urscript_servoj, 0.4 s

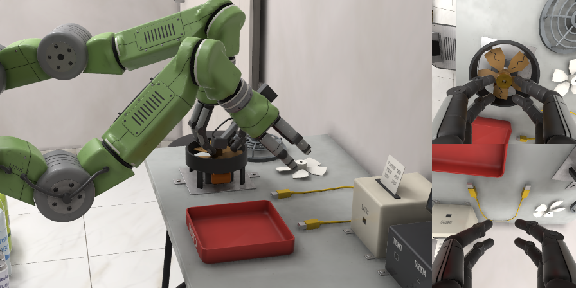R joints -4 14 32 88 36 -110 -55, 685 -151 122, 69 6 -73, -8 100 0, 36, tips 18 -26 147, 18 26 146, -18 26 146, -18 -26 147. L joints -20 29 64 16 126 140 -29, 597 11 85, -1 0 -100, 99 10 -1, 31, tips 18 24 147, 18 -23 147, -18 -24 146, -18 24 146. Torso joints 648. Base. Camera 211 -1291 609, 26 90 -36, 96 -28 0
servoj([-0.0749, 0.2407, 0.5628, 1.5330, 0.6246, -1.9165, -0.9559]) # right
rq_move(182) # right
set_thumb([0.018, -0.026, 0.147]) # right
set_index([0.018, 0.026, 0.146]) # right
set_middle([-0.018, 0.026, 0.146]) # right
set_ring([-0.018, -0.026, 0.147]) # right
servoj([-0.3460, 0.5079, 1.1181, 0.2760, 2.1963, 2.4504, -0.4980]) # left
rq_move(192) # left
set_thumb([0.018, 0.024, 0.147]) # left
set_index([0.018, -0.023, 0.147]) # left
set_middle([-0.018, -0.024, 0.146]) # left
set_ring([-0.018, 0.024, 0.146]) # left
set_torso([0.648])
set_base([0.000, 0.000, 0.0000])

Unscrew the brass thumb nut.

servoj([-0.0749, 0.2469, 0.5459, 1.5431, 0.6240, -1.9160, -0.9562]) # right
rq_move(181) # right
set_index([0.018, 0.027, 0.147]) # right
set_middle([-0.018, 0.027, 0.147]) # right
servoj([-0.3471, 0.4129, 1.2385, 0.2565, 2.1822, 2.4626, -1.4597]) # left
set_torso([0.650])
